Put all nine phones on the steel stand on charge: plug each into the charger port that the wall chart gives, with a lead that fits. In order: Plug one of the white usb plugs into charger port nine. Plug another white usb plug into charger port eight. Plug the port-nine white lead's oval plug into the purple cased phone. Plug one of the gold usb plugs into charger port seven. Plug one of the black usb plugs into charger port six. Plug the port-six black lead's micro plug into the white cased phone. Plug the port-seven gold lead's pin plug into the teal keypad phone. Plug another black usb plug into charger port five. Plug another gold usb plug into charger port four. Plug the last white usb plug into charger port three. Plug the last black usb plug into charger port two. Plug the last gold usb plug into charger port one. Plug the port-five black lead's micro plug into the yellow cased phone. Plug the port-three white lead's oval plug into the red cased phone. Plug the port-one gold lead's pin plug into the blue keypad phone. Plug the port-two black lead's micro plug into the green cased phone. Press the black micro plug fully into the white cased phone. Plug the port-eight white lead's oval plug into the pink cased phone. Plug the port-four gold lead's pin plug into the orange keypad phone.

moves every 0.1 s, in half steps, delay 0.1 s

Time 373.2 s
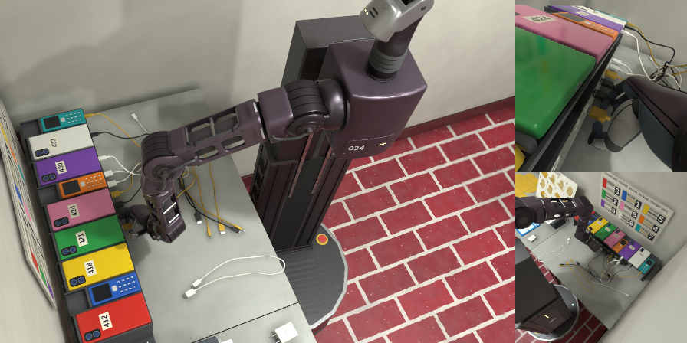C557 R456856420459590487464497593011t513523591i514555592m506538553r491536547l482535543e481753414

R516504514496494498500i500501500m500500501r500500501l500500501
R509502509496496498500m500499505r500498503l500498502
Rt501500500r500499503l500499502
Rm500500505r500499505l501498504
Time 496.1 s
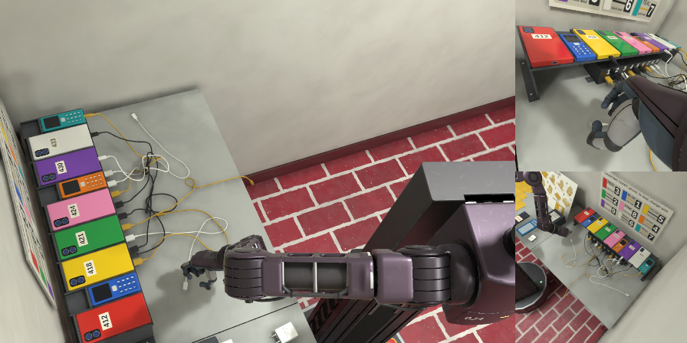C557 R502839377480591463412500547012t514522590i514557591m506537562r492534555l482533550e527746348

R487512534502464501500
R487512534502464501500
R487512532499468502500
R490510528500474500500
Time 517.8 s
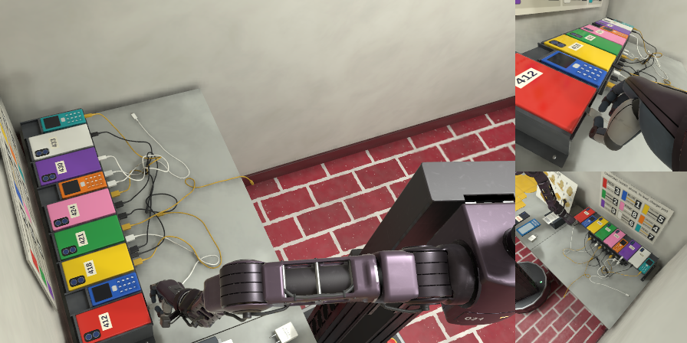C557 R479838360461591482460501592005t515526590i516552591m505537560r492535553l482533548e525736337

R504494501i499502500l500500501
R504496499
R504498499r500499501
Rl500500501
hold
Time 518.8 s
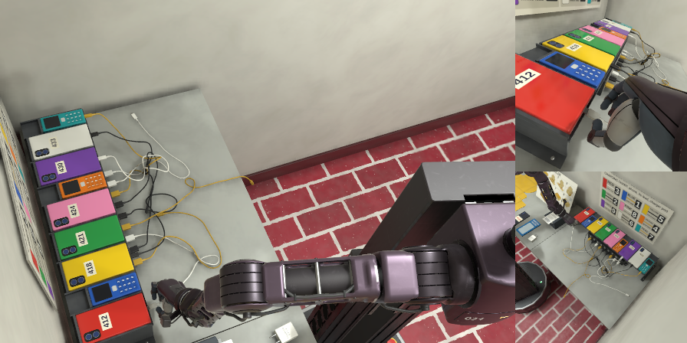C557 R480838361461591483461500592008t515525590i515554591m505537562r492534555l482532550e525736337

R502504499t500498501i500502501m500500501r500500501l500500501
hold
Rm500500501
hold
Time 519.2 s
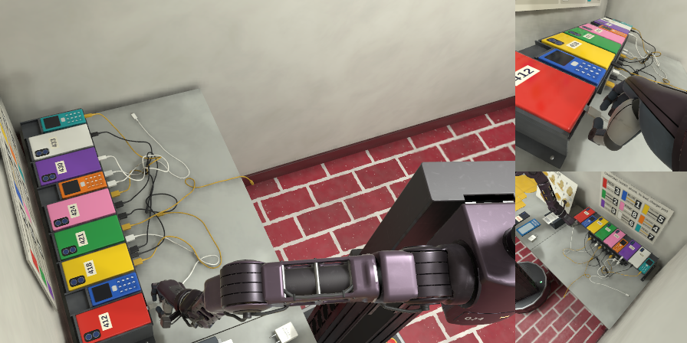C557 R480839361461591483461500592007t515526590i515554591m505537562r492534555l482533550e525738338

hold
Rt500505500i500495500
hold
Rt500504500
Ri501495500
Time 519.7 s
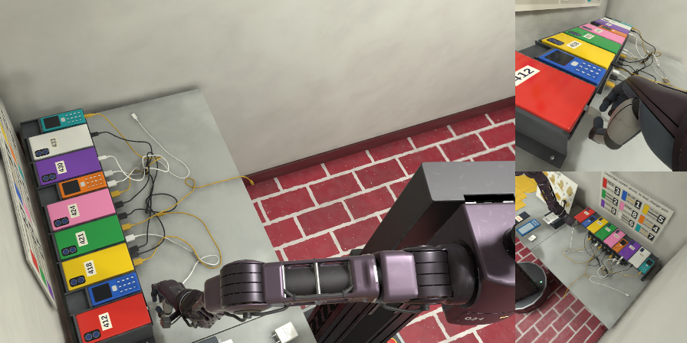C557 R480839361461591483461500592002t514529590i515551592m505536562r492534555l482533550e525738338

Ri501495500
Rt500496500
Ri500495500
Rt500499500i500499500
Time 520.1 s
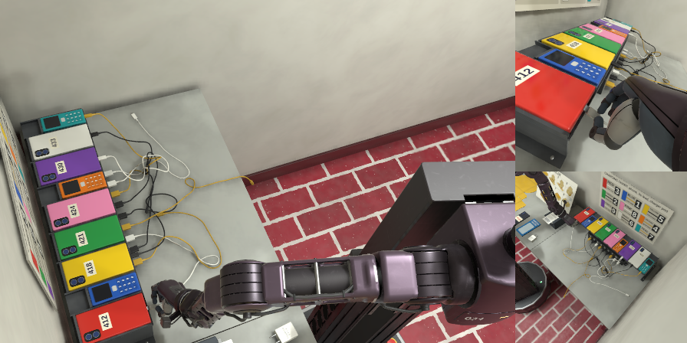C557 R480839361461591483461500592001t515528590i516546592m505536562r492534555l482533550e525738338

Rt500505498i500497498m500500499r500500499l500500499
Rt500504500i500497499m500500501r500500501l501500500
Rt500505500i500497500
Rt500504501m500500501r500500501l500500501
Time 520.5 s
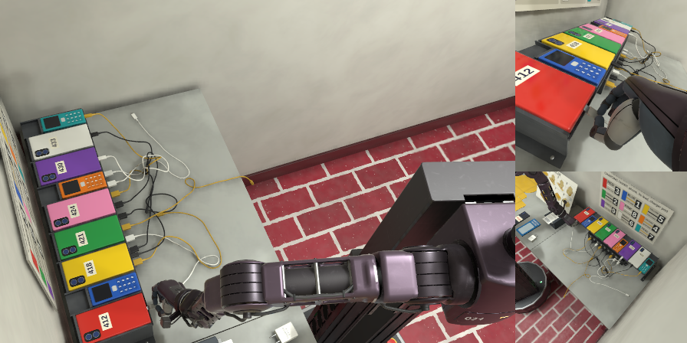C557 R480839361461591483461500592000t515530590i516543591m505536562r492534555l482533550e525738338

hold
Rt500504500
Rt500505500
Rt501502498i501497498m500500499r500500499l500500499
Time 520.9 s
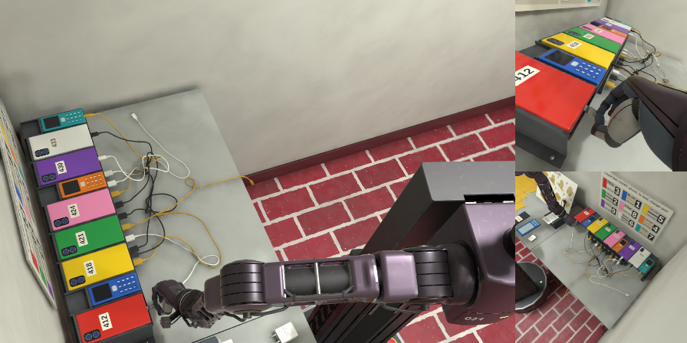C557 R480839361461591483461500592000t514533591i516543592m505536563r492534556l482533550e525738338

R506494502t501502498m500500498r500500497l500500498
R508492502m500500497
R510492503m500500497l501500498
R512492503r500500498l501500498
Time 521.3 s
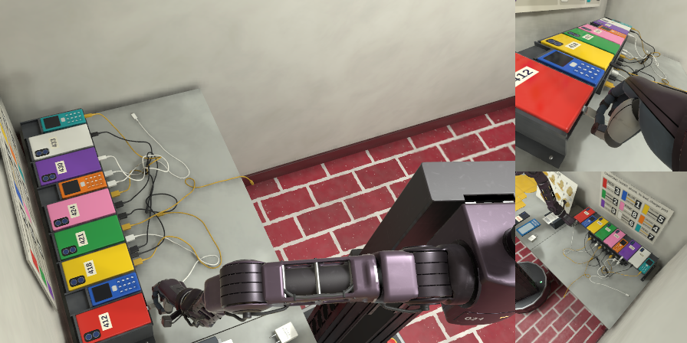C557 R480839361461591483460500592000t515533590i517542591m505536560r492534553l482533549e525737337

R510492503m500500498
Rr500501498l500501499
R504498499l500501499
hold
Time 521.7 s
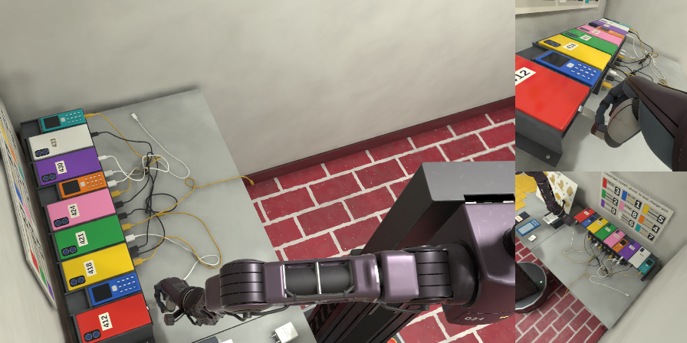C557 R482838362461591483460500592000t515533590i517542591m505536558r492534551l482533547e525736337

Rt500502499
Ri500498499
Rt500499500i500502500m500500501r500500501l500500501
Rt500493500i499509500m500500503r500499502l500499502
Rt500490501i499513500m500500504r500498503l500499503
Rt500491500i498511500r500499503
hold
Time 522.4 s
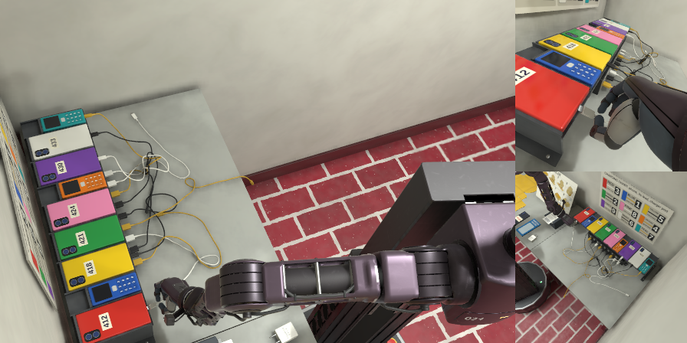C557 R482838362461591483461500592002t515528590i516550591m505536560r492533553l482533548e525736337

Rt500498500l500500501
hold
R502498499499500502500
R502500501500498508500
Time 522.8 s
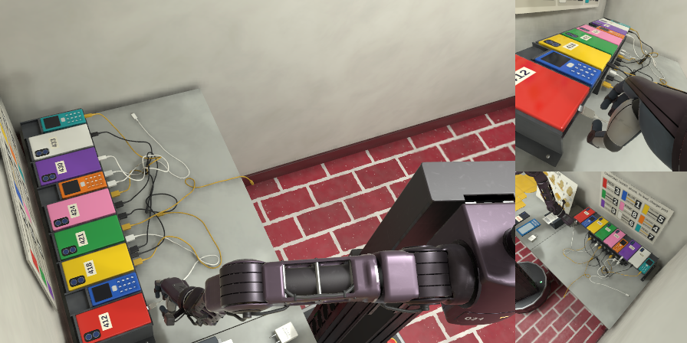C557 R482838362461591483461500592010t515523591i514556591m505536562r492533555l482533550e525736337

R503500503500494515500
R503502503497490524500
R501502502495488532500
R501506502494486536500
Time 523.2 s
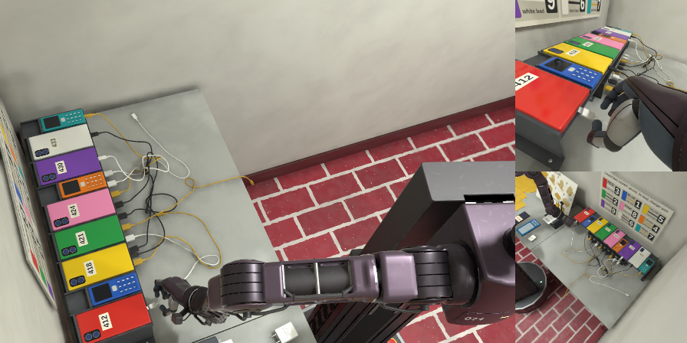C557 R481838362451585480456496590010t515523591i514556591m505536562r492533555l482533550e525738338

R501506502494484536500
R501506502494484536500
R499506502494486536500
R500506500496488530500
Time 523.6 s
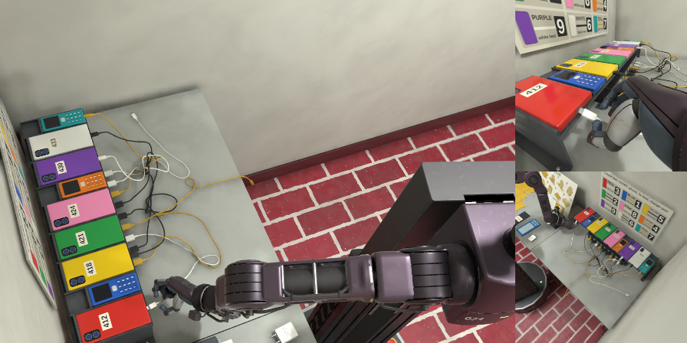C557 R480839363434569471449487585010t515523591i514556591m505536562r492533555l482533550e528748342

R500504500497490524500
R500502500497494518500
R502502499498496514500
hold
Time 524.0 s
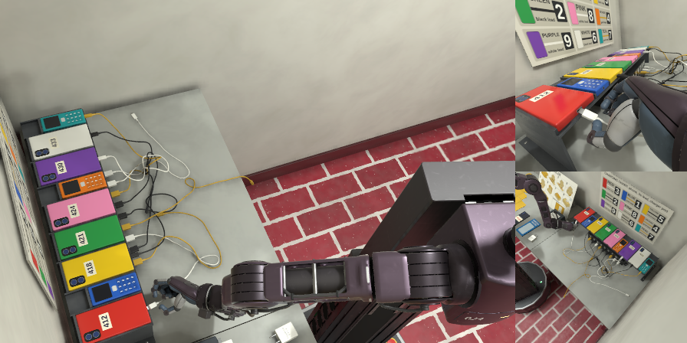C557 R480840363426558465446481582010t515523591i514556591m505536562r492533555l482533550e531757346

hold
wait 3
R501498498
R499498498
hold
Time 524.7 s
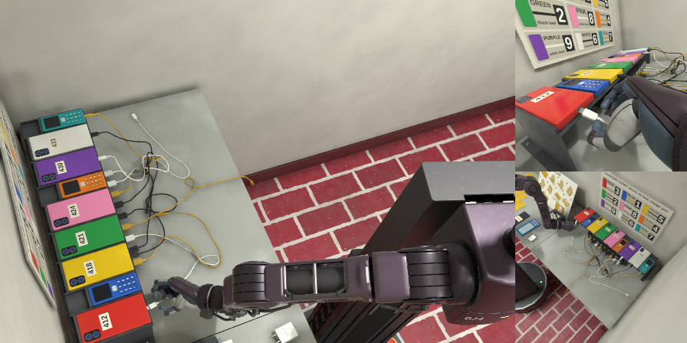C557 R480840363425556465446480582010t515523591i514556591m505536562r492533555l482533550e532758346

hold
hold
R497500495t500502499i500498499
R493502494t500505498i500496498m500500499r500501499l500500499
R492504492t500502500i500499500m500500501r500501500l501500500
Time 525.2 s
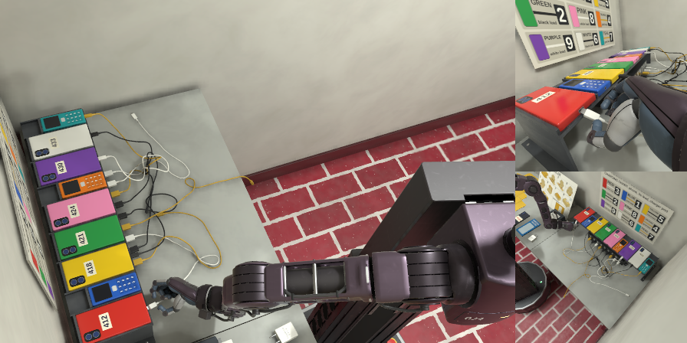C557 R479840362425556465446480582009t515524590i515555591m505536562r492533555l482533550e532758346

R494504492t500504499i500497499m500500499r500501499l500500499
Rt500498501i500501501m500500501r500500501l500500501
hold
hold
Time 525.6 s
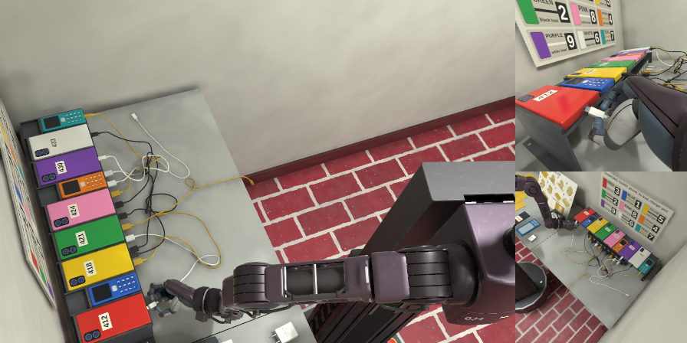C557 R477841361425556465446480582006t515526590i515553591m505536562r492534555l482533550e532759346

hold
Rt500504500i500496500
hold
Rt500504500i500495500
Ri500495500
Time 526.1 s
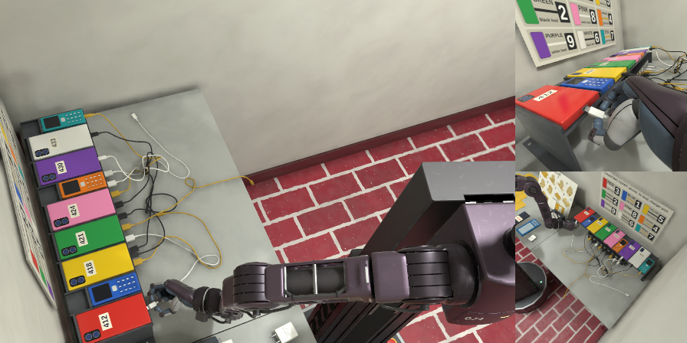C557 R477841361425556465446480582004t515527590i515552591m505536562r492534555l482533550e532759346

Rt500498500i500499500
Rt501502498i501497498m500500499l500500499
Rt501507495i502493495m500500497r500500498l500500498
Rt501511494i502490494l501500498
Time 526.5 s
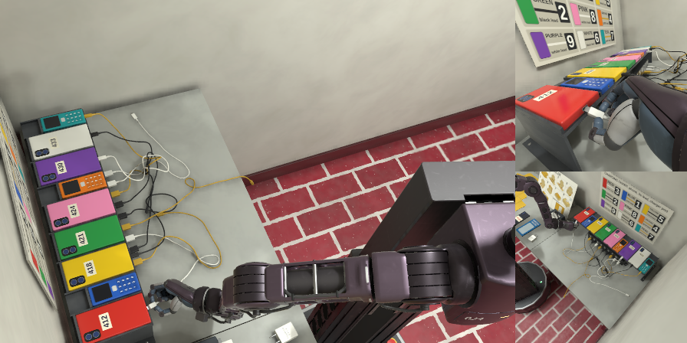C557 R477841362425556465446480582003t515527590i515550591m505536562r492534555l482533550e532759346

Rm500500497r500500497l501500498
Rt501511496i501489495m500500497l501500498
Rr499500498
R502498499501500498500m500500497r499500498l500500498
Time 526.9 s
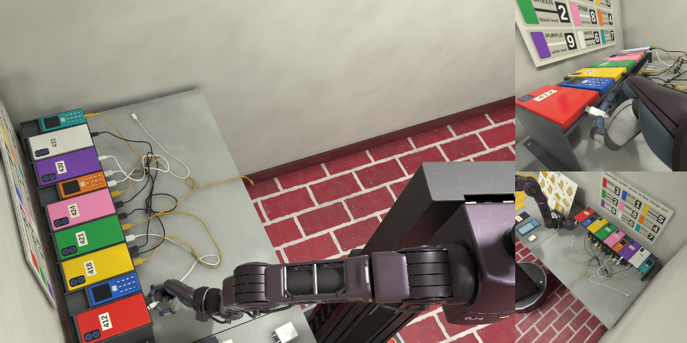C557 R477841361425556465446480582001t514529589i515548591m505536558r492534552l483533548e532759346

R502500501501500496500t502511495r500500498l500500498
R504500501502502492500
R506498502501506488500i502489493m500500498r500500498l500500498
R506498500503508480500
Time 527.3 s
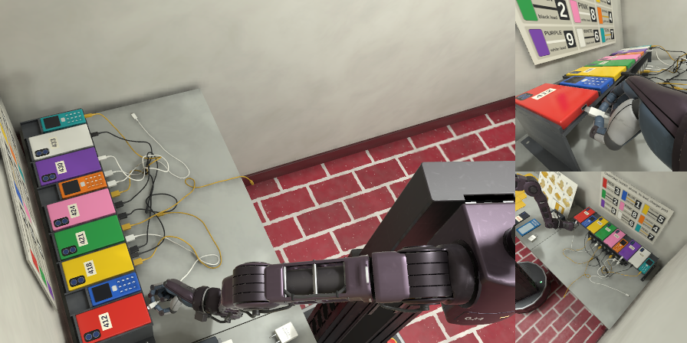C557 R478841362427559465446481582000t514529590i515548591m505536556r492534550l482533545e532758346

R508498500503510476500
R508496500503510474500m500501499r500501499l500501499
R510494501504510472500
R511490499506510472500
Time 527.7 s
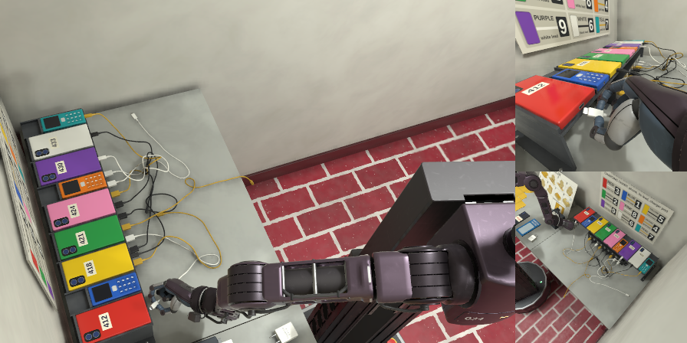C557 R479841362435570471449488585000t514529590i520548592m505536554r492534549l482533544e529751343

R511488499506512472500
R509488496506512472500t504513494i498488493m500501499r500501499l500501499
R509486496504510472500
R510486494503508476500
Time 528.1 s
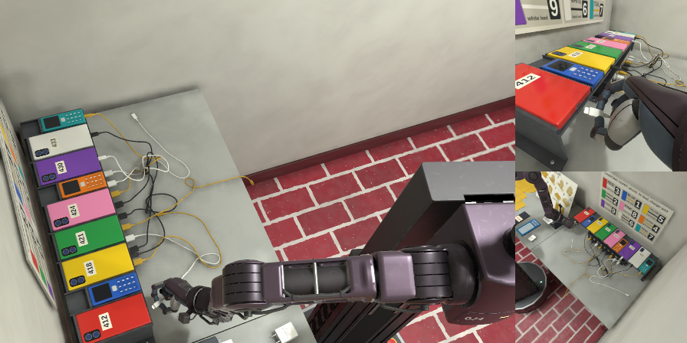C557 R481840363448582478455495589000t514529590i519547591m505537553r492535548l482534543e526742340

R509486496503508480500
R507490496502506486500
R505492495501504490500t502513493i502489494r499501499
hold
